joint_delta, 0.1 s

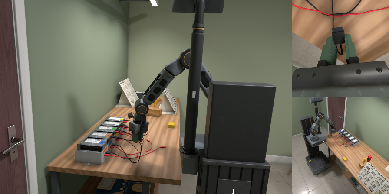R joints -91 29 115 -14 30 53, 78 431 131, 12 12 -99, 76 -66 1, 20. Torso joints 548. Base. Camera -1046 283 598, 98 9 -20, 10 -99 3

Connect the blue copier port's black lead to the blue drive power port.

R513538423569516237480
